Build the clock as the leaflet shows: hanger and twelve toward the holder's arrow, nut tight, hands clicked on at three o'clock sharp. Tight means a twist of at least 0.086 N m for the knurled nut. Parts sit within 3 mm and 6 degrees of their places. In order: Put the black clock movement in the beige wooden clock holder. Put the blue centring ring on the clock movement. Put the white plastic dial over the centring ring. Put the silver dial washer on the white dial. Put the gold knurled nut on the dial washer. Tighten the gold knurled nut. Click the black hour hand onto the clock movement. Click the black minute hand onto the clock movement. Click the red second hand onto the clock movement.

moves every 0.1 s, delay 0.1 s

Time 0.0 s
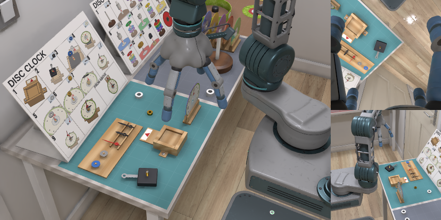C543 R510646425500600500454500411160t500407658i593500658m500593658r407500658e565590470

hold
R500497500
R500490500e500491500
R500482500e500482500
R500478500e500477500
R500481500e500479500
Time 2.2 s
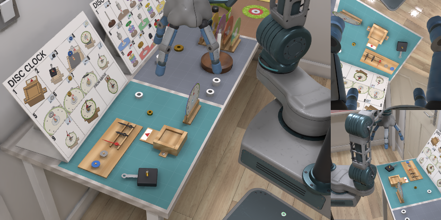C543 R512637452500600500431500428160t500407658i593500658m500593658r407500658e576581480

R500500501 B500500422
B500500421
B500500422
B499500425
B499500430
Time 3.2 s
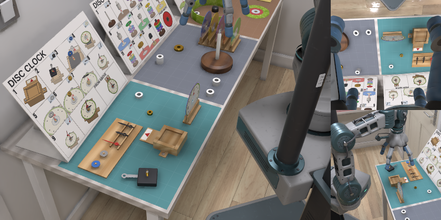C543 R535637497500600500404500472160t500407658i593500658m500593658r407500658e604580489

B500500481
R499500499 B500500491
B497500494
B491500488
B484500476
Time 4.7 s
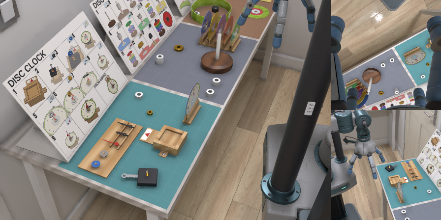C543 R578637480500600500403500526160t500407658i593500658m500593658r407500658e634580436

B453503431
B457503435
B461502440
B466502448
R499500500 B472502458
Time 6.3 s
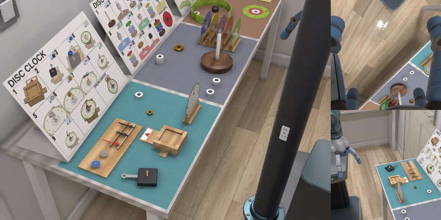C543 R596637457500600500416500554160t500407658i593500658m500593658r407500658e636581399

R492504498t500512500i488500500m500488500r512500500
R486509496
R477515493500499500500t500511500i489500500m500489500r511500500
R467521490501498500500t500510499i490500499m500490499r510500499
R458526487t500511500i489500500m500489500r511500500
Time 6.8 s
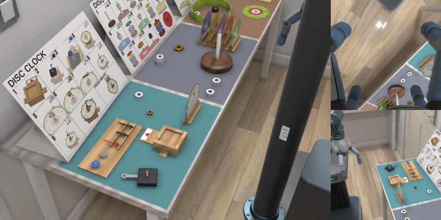C543 R589642455500600499416500554142t500420658i581500658m500581658r419500658e634581400

R455528487500498500500t500511500i489500500m500489500r511500500
R455529487500498500500t500512500i489500500m500489500r511500500
R454529487t500511500i489500500m500489500r511500500
R454529486500498501500t500511500i489500500m500489500r511500500
R454529486500498501500t500512500i489500500m500489500r511500500
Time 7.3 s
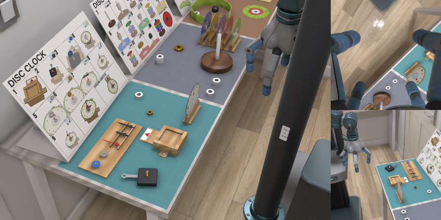C543 R565657448501600500414501551109t500437658i565500658m500565658r435500658e622582409

R455529486500498501500t500512500i489500500m500489500r511500500
R454529487500498501500t500505500i489500500m500488500r512500500
R454529487500498501500t500505500i495500500m500495500r505500500
R454529487500498501500i495500500m500495500r505500500
R454529487500498501500t500504499i495500499m500495499r505500499
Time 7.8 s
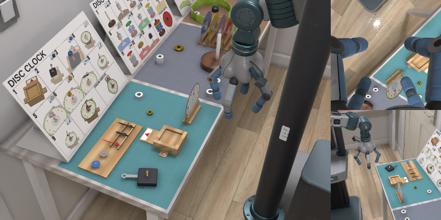C543 R543671441501600500413501549084t500449658i552500658m500552658r448500658e606585415

R454529487500498501500t500510498i486500497m500486497r514500497
R455530487500498502500t500504499i495500499m500495499r505500499e458520506
R455530487t500498500i501500500m500502500r498500500
R455530487500498501500t500495501m500506501r494500501
R455530487t500496501
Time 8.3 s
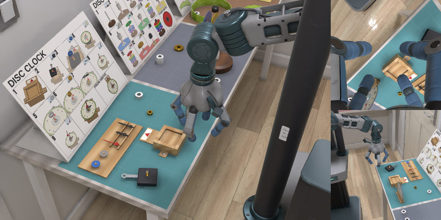C543 R519687434501600500411500546069t500456656i544500657m500544657r456500657e584594419

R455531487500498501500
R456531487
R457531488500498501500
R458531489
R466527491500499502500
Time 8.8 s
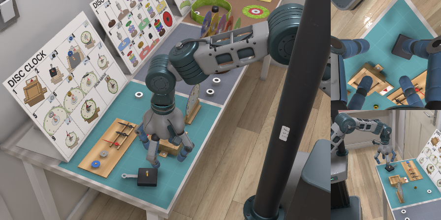C543 R496704427501600500410501543078t500452657i548500657m500548657r452500657e560607419

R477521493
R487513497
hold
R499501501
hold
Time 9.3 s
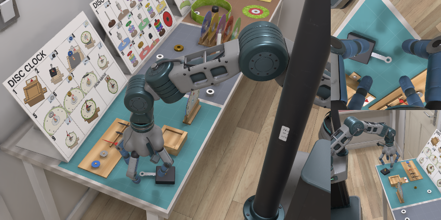C543 R485713424500600500409500542078t500452657i548500657m500548657r452500657e549615419

hold
hold
R507498501500499500500
R514496503
R524494505
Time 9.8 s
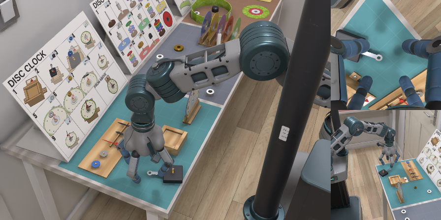C543 R487713425500600500409500541078t500452657i548500657m500548657r452500657e551613419

R531495506500499500500
R534497507
R531501506500499499500e524492500
R522505504
R513508503
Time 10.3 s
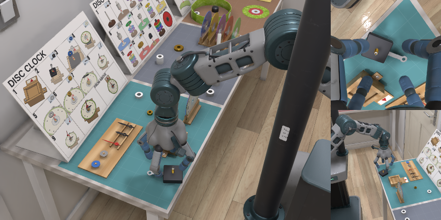C543 R502712428500600501408499540078t500452657i548500657m500548657r452500657e563608419

R505506501
R502503500
hold
R500500500
R500501500
R500506500
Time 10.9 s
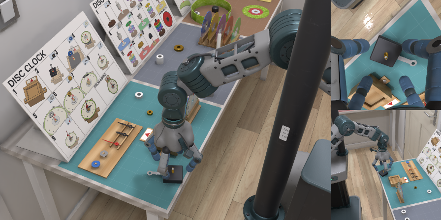C543 R504714428500600500408500540078t500452657i548500657m500548657r452500657e564609419

R500513500
R500518500
R500520500
R500517500
R500513500
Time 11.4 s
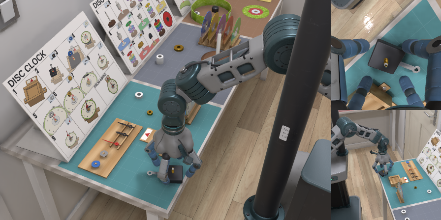C543 R504722428500600500408500540078t500452657i548500657m500548657r452500657e560613420

R500507500
hold
hold
Rt500505500i496500500m500496500r504500500
hold
Rt500505500i496500500m500496500r504500500
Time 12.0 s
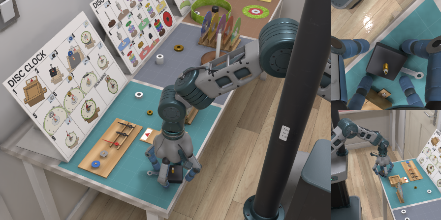C543 R504724428500600500408500540074t500454657i547500657m500547657r453500657e560614420

Rt500505500i496500500m500496500r504500500
Rt500505500i496500500m500496500r504500500
Rt500505500i496500500m500496500r504500500
Rt500505500i496500500m500496500r504500500
Rt500505500i496500500m500496500r504500500
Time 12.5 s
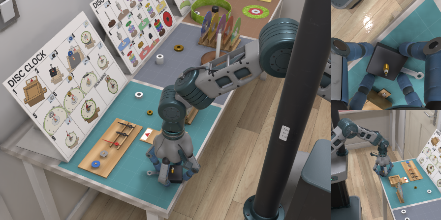C543 R504724428500600500408500540062t500461657i541500657m500542657r458500657e560614420

Rt500502500i496500500m500496500r504500500
Rt500499500i496500500m500501500r504500500
Rt500502500i498500500m500498500r502500500
Rt500506498i494500498m500493498r506500498
Rt500509497i489500496m500487496r511500496
Rt500509497i487500496m500487496r513500496
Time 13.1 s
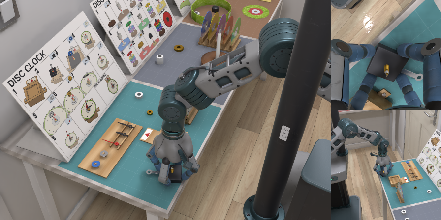C543 R504724428500600500408500540057t500464657i538500657m500540657r462500657e560614420

hold
Rr511500497
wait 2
R500490500
R500481502500501500500
R500476515500506500500
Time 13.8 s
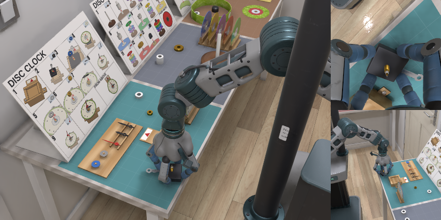C543 R504721428500600500408500540056t500465657i537500657m500539657r463500657e561612420

R499476531500513500500
R498480543499517500500
R498487549500518500500
R498495549500517500500
R497500545500515500500
